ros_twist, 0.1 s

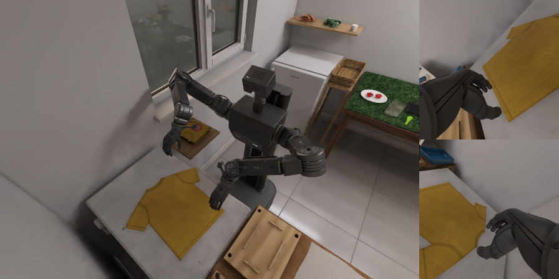R 493 -194 1091, 0 0 -100, 100 -2 0, 43, tips 13 14 105, 18 69 106, 3 70 105, -10 69 102, -24 71 92. L 521 87 958, 0 0 -100, -100 7 0, 43, tips 13 -14 105, 18 -68 106, 3 -70 105, -10 -69 102, -24 -71 92. Base. Camera 876 364 1843, -52 -45 -72, -63 77 -3

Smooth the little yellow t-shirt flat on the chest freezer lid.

right_twist: {linear: {x: -0.055, y: 0.032, z: -0.207}, angular: {x: 0.03, y: 0.00, z: -0.05}}
right_gripper: {position: 0.046}
right_thumb: {thumb_x: 0.000, thumb_y: 0.000, thumb_z: 0.000}
right_index: {index_x: 0.000, index_y: 0.000, index_z: 0.000}
right_middle: {middle_x: 0.000, middle_y: 0.000, middle_z: 0.000}
right_ring: {ring_x: 0.000, ring_y: 0.000, ring_z: 0.000}
right_little: {little_x: 0.000, little_y: 0.000, little_z: 0.000}
left_twist: {linear: {x: 0.013, y: -0.005, z: -0.074}, angular: {x: 0.00, y: 0.00, z: 0.00}}
left_gripper: {position: 0.046}
left_thumb: {thumb_x: 0.000, thumb_y: 0.000, thumb_z: 0.000}
left_index: {index_x: 0.000, index_y: 0.000, index_z: 0.000}
left_middle: {middle_x: 0.000, middle_y: 0.000, middle_z: 0.000}
left_ring: {ring_x: 0.000, ring_y: 0.000, ring_z: 0.000}
left_little: {little_x: 0.000, little_y: 0.000, little_z: 0.000}
cmd_vel: {linear: {x: 0.000, y: 0.000}, angular: {z: 0.00}}
